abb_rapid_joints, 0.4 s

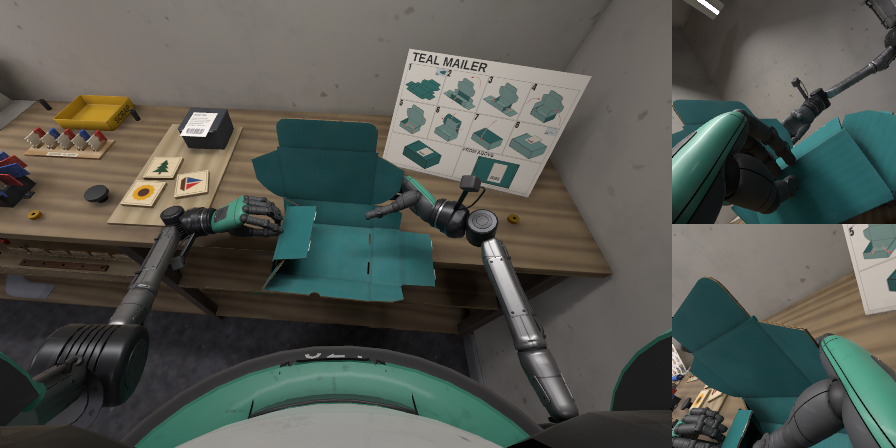R joints -6 14 -2 103 81 -47 15, 452 -84 996, 4 97 -23, 100 -6 -7, 93, tips 15 -7 124, 21 102 125, 4 100 125, -13 100 122, -28 98 106. L joints 19 16 -3 54 111 -100 -108, 413 130 926, 1 -86 -51, 3 51 -86, 7, tips 14 -35 124, 21 -60 125, 1 -54 120, -13 -60 121, -28 -65 110. Torso joints 391. Base. Head -1 55. Camera 76 -2 1438, 57 -1 -82, -2 -100 0
T_ROB_R: MoveAbsJ [-5.6,14.5,-2.3,102.9,80.6,-47.5,15.2], vmax, fine, tool0;
T_ROB_R: g_MoveTo 92.6;
T_ROB_R: Set_thumb [15.1,-6.5,124.4];
T_ROB_R: Set_index [20.8,102.0,125.5];
T_ROB_R: Set_middle [4.2,100.3,125.4];
T_ROB_R: Set_ring [-12.5,100.2,121.8];
T_ROB_R: Set_little [-27.6,97.6,105.8];
T_ROB_L: MoveAbsJ [19.1,16.4,-3.0,54.2,111.0,-99.7,-107.7], vmax, fine, tool0;
T_ROB_L: g_MoveTo 7.0;
T_ROB_L: Set_thumb [14.0,-34.9,123.6];
T_ROB_L: Set_index [21.5,-60.0,125.3];
T_ROB_L: Set_middle [1.3,-53.8,119.9];
T_ROB_L: Set_ring [-12.9,-60.3,121.5];
T_ROB_L: Set_little [-28.1,-64.5,109.5];
Set_torso [390.6];
Set_base [0.0,0.0,0.0];
Set_head [-1.1,54.7];

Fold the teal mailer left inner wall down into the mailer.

T_ROB_R: MoveAbsJ [-10.6,13.0,-1.7,106.7,79.5,-43.9,13.2], vmax, fine, tool0;
T_ROB_R: g_MoveTo 90.7;
T_ROB_R: Set_thumb [15.1,-6.4,124.4];
T_ROB_R: Set_index [20.8,98.0,125.5];
T_ROB_R: Set_middle [4.3,99.7,125.4];
T_ROB_R: Set_ring [-12.5,100.4,121.8];
T_ROB_R: Set_little [-28.2,99.9,104.6];
T_ROB_L: MoveAbsJ [15.8,16.0,-1.7,57.5,110.6,-95.8,-107.0], vmax, fine, tool0;
T_ROB_L: g_MoveTo 7.8;
T_ROB_L: Set_thumb [15.0,-32.9,123.6];
T_ROB_L: Set_index [19.4,-54.8,123.8];
T_ROB_L: Set_middle [3.5,-56.3,123.1];
T_ROB_L: Set_ring [-12.4,-61.7,121.8];
T_ROB_L: Set_little [-28.0,-64.6,109.5];
Set_base [0.1,0.1,0.0];
